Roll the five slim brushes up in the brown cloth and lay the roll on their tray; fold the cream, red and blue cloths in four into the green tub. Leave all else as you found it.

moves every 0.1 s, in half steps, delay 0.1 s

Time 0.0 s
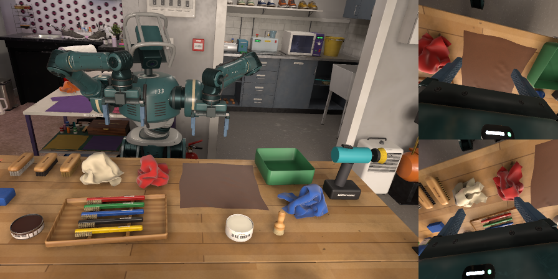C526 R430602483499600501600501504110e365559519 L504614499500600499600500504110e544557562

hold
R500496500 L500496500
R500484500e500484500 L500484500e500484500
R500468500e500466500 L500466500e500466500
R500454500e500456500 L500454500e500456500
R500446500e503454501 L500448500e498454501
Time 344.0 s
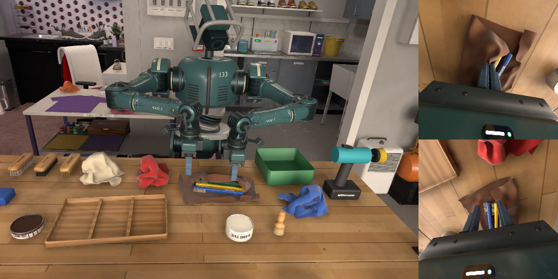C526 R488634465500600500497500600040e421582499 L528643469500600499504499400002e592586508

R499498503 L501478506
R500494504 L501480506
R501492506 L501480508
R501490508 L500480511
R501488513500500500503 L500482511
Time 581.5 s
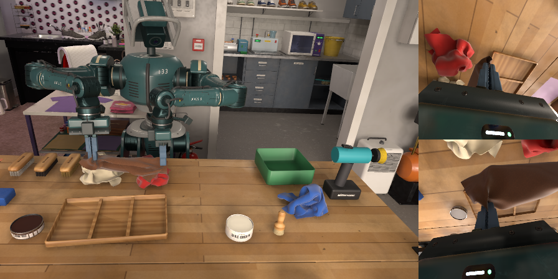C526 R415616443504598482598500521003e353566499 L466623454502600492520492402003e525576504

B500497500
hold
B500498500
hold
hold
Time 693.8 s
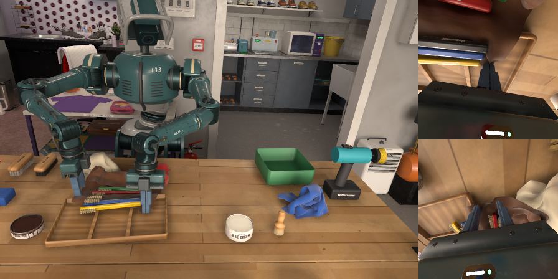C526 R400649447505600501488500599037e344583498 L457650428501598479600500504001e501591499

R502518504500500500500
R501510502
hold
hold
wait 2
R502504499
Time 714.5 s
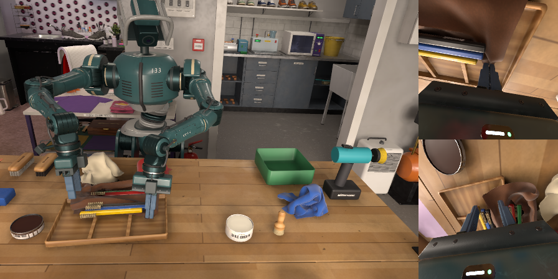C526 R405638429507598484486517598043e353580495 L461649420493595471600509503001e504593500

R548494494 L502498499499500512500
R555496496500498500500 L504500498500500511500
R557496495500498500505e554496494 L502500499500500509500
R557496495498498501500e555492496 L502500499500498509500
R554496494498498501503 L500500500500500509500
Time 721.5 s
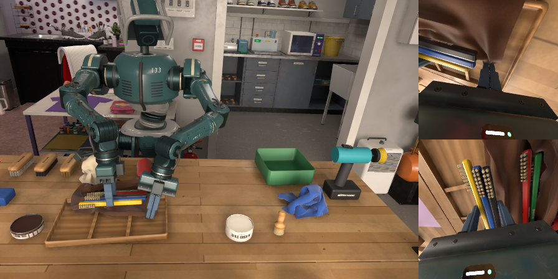C526 R433641426506598484485517597040e383583494 L461649420478593470597524503001e510595502

R497500519507500501500e489492500
R498500521509500500500
R499500518507500501500
R498502516504500500500
R499508512
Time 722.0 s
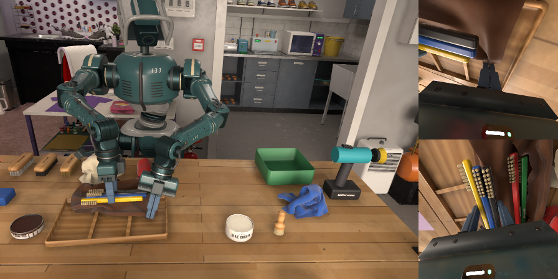C526 R432642431505599490485511598040e381582493 L461649420478593470597524503001e510595502

R499512507
R498518505
R499520503
R499520503
R499516503
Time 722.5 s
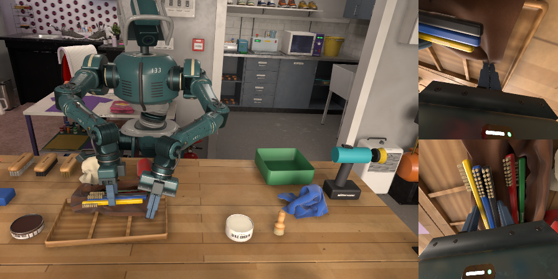C526 R432646433505599490485510598040e378584493 L461649420478593470597524503001e510595502

hold
R500502500
hold
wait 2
R500500500500500500510
R500500500500500500509
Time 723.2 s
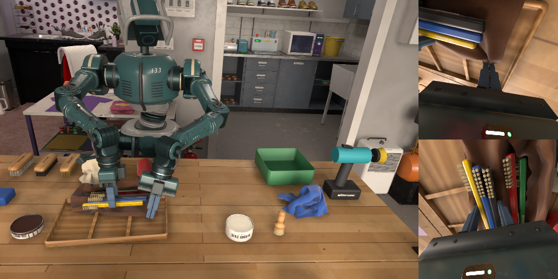C526 R432647433505599490485510598040e378585493 L461649420478593470597524503001e510595502

hold
hold
hold
hold
R500490500
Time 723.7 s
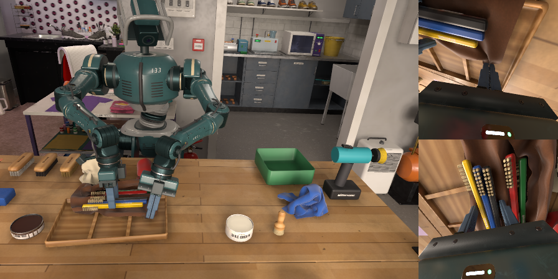C526 R432647433505599490485510598049e378585493 L461649420478593470597524503001e510595502

R501482502
R499474503
R499472503
R501474502
R502478504
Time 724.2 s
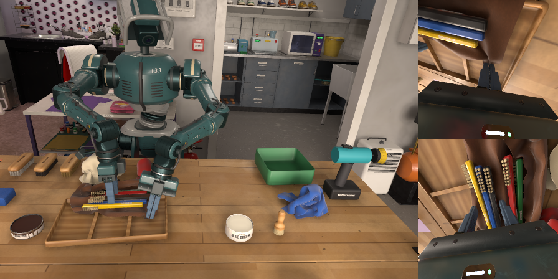C526 R432642433505599490485511598049e377582493 L461649420478593470597524503001e510595502

R500482509503498501500
R498488516504498500500
R499490527507498501500e487488499 Le500500500
R499492533507498501497e486486497
R500492535507498501500
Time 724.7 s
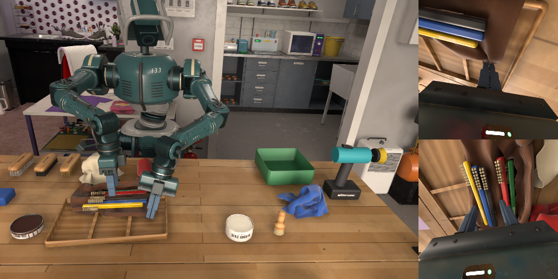C526 R432638437505600493484507598049e375580493 L461649420478593470597524503001e510595502

R498494536510498502500
R498496531510496502500
R500496524
R499498513504500500500
hold
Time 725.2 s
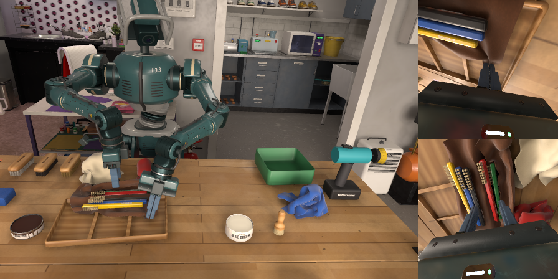C526 R431636445503600500481501598046e371578493 L461649420478593470597524503001e510595502

hold
hold
hold
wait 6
R501508502488500499497
R501518506477500497500
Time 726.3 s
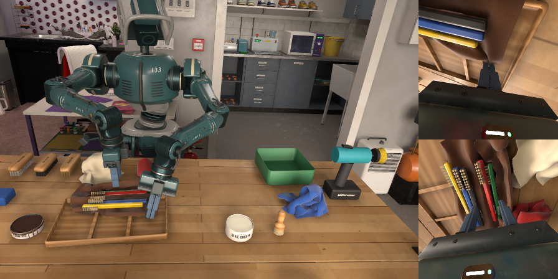C526 R431636446503600501481499598046e371578493 L461649420478593470597524503001e510595502

R500524509472500495495
R502526510469500494494
R502528510473498494500
R501526508481498495500e476504504
R502526504490500498500e489504500
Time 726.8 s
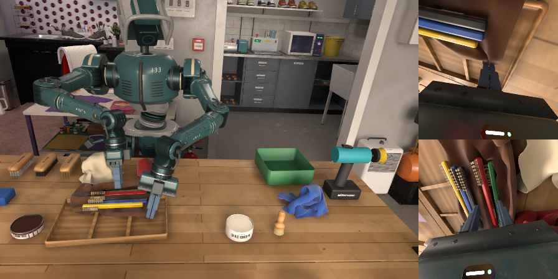C526 R432643448508597476481525595037e360580494 L461649420478593470597524503001e510595502

R500524500
R499524498
R499522498
R500518500
R500518500
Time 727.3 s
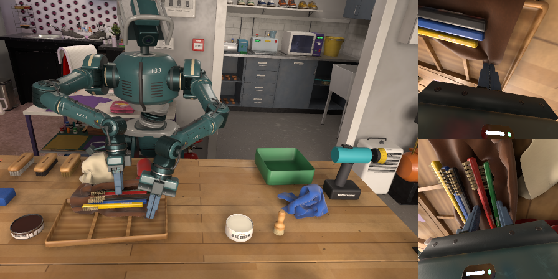C526 R432648449509596472482529594037e359582494 L461649420478593470597524503001e510595502

R499516498 L499502498501500502500
hold
hold
hold
hold
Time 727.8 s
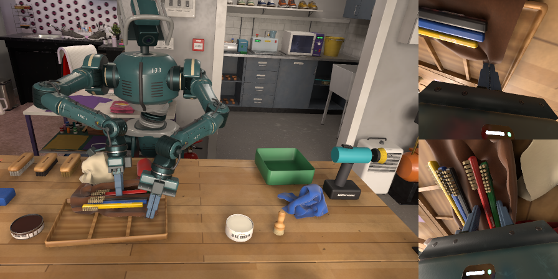C526 R432650449509595471482530594037e359583494 L461649420478593470597525503001e510595502

L502502499
R499510498502500499496
R498508501
R499504503503500501496
hold
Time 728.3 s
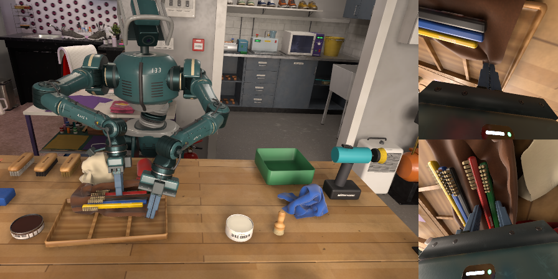C526 R432650449509595471482530594033e359583494 L461649420478593470597525503001e510595502

R498504501503500501496
hold
R498504501502500499496
hold
hold
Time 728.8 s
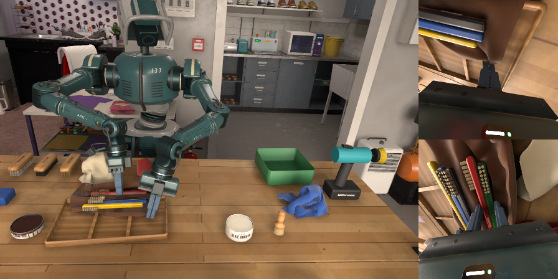C526 R432650449509595472482530594026e359583494 L461649420478593470597525503001e510595502

hold
hold
R500496500504500500500
R500488500507500501500
R499478498508502503500
R499472498510502502500
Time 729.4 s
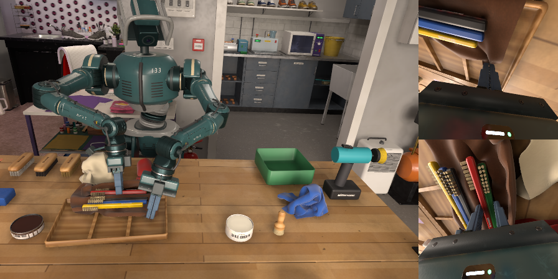C526 R432648449509596475482526595026e359582494 L461649420478593470597525504001e510595502

R502472499510502502500
R502474499509500500500
R502478499507500501500
R500482500507500501500
R500490500
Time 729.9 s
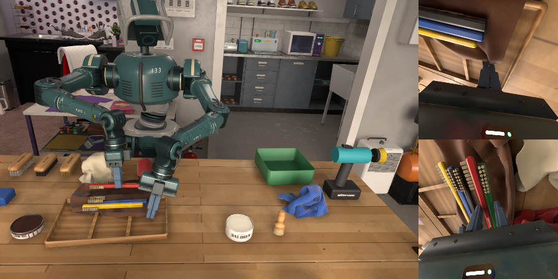C526 R432642449507598483483518597026e362580494 L461649420478593470597525504001e510595502

hold
hold
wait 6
R500498485501502502500
R502496469502504505500
R504494459505502507500
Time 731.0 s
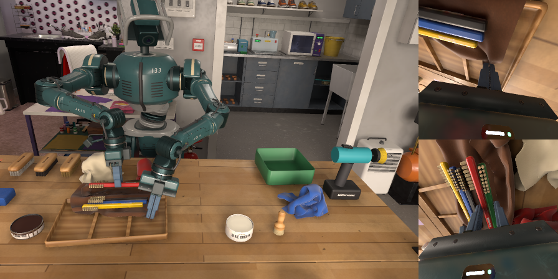C526 R432641448506599484483517597026e363579493 L461649420478593470597525503001e510595502

R503494457505502507500
R502494460502502505500
R500496465502502504500
R501500473
R503504481
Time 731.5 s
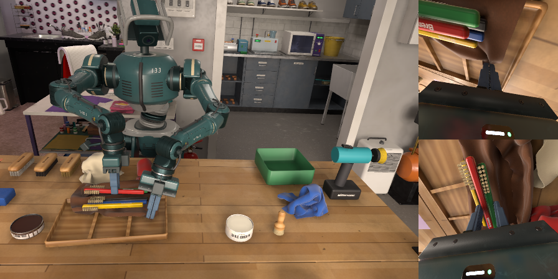C526 R432639437500599488484512598026e376580493 L461649420478593470597525504001e510595502

R503506488
R500508491
R500510496
R501512497
R500510500
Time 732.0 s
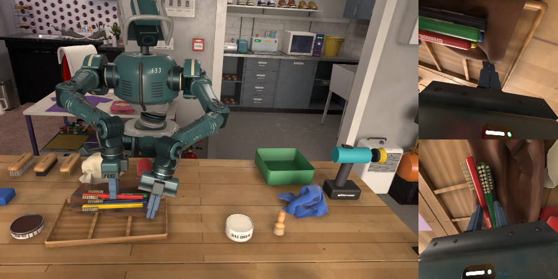C526 R433641433500599488485512598026e380581493 L461649420478593470597525504001e510595502

R500510500e500498500
hold
R500510500
hold
hold
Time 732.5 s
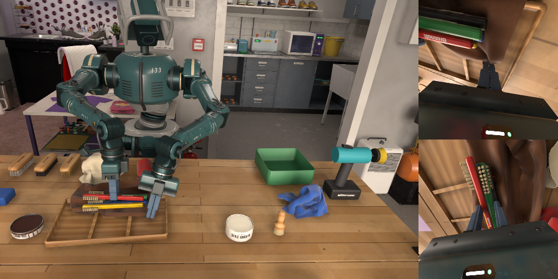C526 R433642433500599488485512598026e380581493 L461649420478593470597525503001e510595502

hold
hold
R500506500500500500510
R500504500500500500508
hold
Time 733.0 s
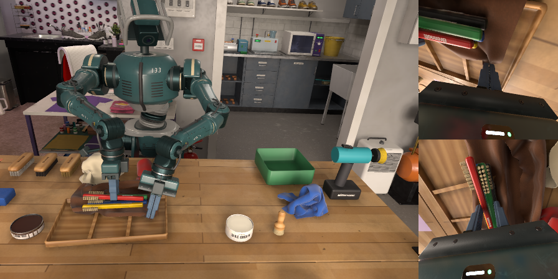C526 R433642433500599488485512598026e380581493 L461649420478593470597525503001e510595502

hold
hold
hold
hold
hold
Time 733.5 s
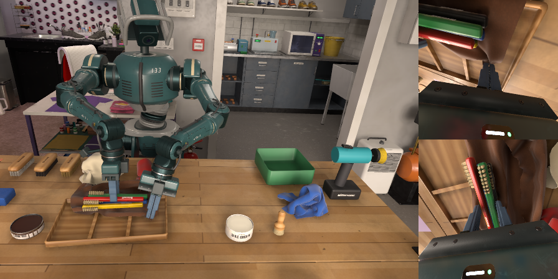C526 R433643433500599488485512598034e380581493 L461649420478593470597525503001e510595502

R500488500
R498478501
R498472501
R497472499500500500503
R497476499
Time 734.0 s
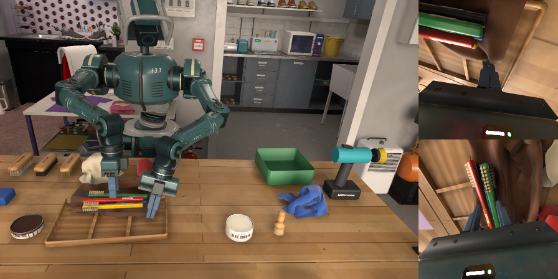C526 R433639433500599488485512598034e379579493 L461649420478593470597525503001e510595502

R496482500
R496488500500502500500
R493494499502506499500
R489496496501510497500
R485496496502514495497
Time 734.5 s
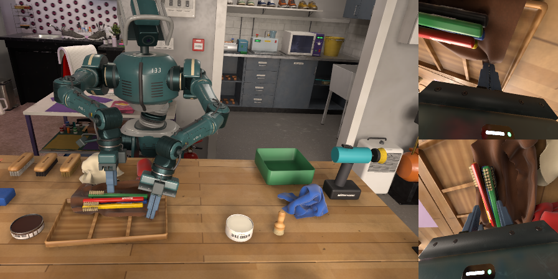C526 R431634433500599488486512598037e378577493 L461649420478593470597525504001e510595502

R482498495501518493500
R482498493501520493500
R479498492501524493500
R477498493502528490500
R476500491502530490500
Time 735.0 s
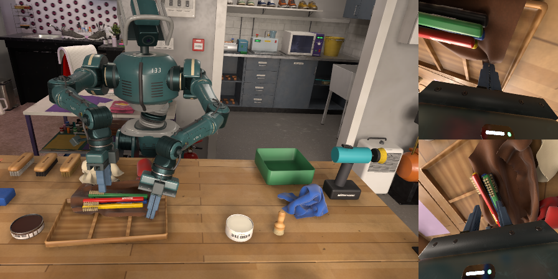C526 R426633431504599489505511599034e373577493 L461649420478593470597525503001e510595502

R475500489502530490500e478496501
R474498490502532490500
R474498490501532488500
R474498490501534488500
R475500489502534490500
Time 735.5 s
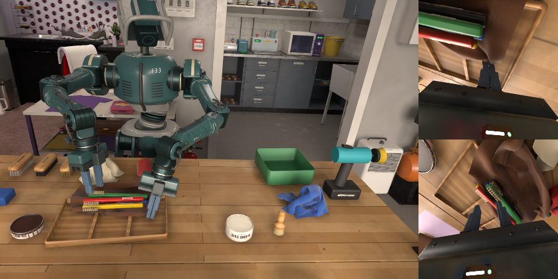C526 R420633428511599489535507594034e366578493 L461649420478593470597525504001e510596502

R478500490503532492500
R478500490503532492500
R481500491501532493500
R482500493501530493500
R484500494500530496500
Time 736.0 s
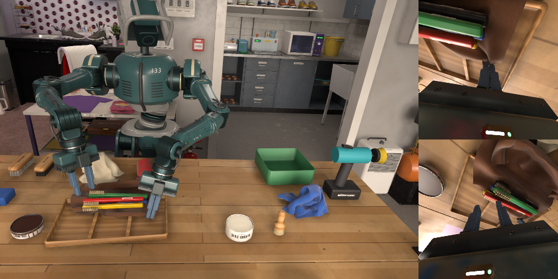C526 R413633426515598487563501578034e361579494 L461649420478593470597525503001e510596502

R486502493501530497500
R486502493499532498500e490492502
R486504493497534497500
R486504493497536497500
R486508493497536499500
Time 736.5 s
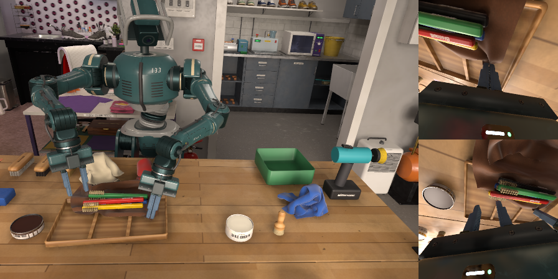C526 R409633424514597482583499556034e357578494 L461649420478593470597525504001e510595502

R488506492496534500500
R489506494496532500500
R489506494496530500500
R491506495496526500497
R494504496498522501500
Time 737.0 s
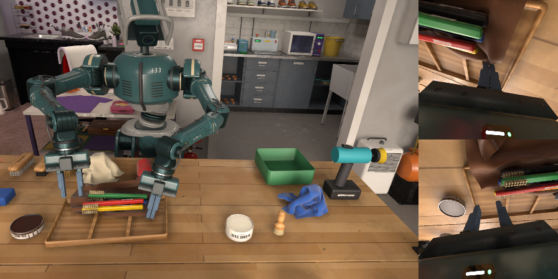C526 R406635422507596475596499526034e355578495 L461649420478593470597525503001e510595502

R494502496498518501500
R497502497
hold
hold
hold
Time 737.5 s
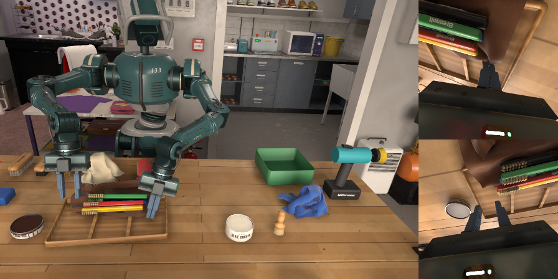C526 R405636421504596472599500514031e355578495 L461649420478593470597525503001e510595502

hold
R510500498500502500503 L500500500500500504500
R519500494499504498504 L500498500500500509500
R527500492497504499500 L502498499499500513500
R531498491496504500500e532494493 L499498498498500516500
R535498491497504499500e535490496 L499498498498500516500
